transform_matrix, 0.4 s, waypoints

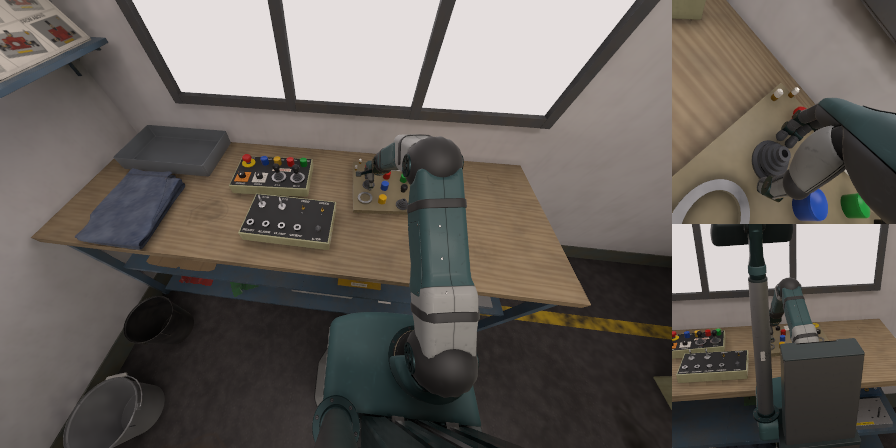R 733 98 44, 0 0 -100, 99 12 0, 52, tips 15 13 125, 24 80 125, 6 80 125. Base. Camera 12 179 747, 57 5 -82, 9 -100 0
matrix: -0.122 0.993 -0.001 0.733 0.993 0.122 0.000 0.098 0.000 -0.001 -1.000 0.044; gripper: 0.052; thumb: 0.015 0.013 0.125; index: 0.024 0.080 0.125; middle: 0.006 0.080 0.125
base: 0.000 0.000 0.000

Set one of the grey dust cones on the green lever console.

matrix: -0.113 0.994 0.000 0.733 0.994 0.113 0.001 0.098 0.001 0.000 -1.000 0.038; gripper: 0.039; thumb: 0.015 0.019 0.125; index: 0.024 0.072 0.125; middle: 0.006 0.073 0.125
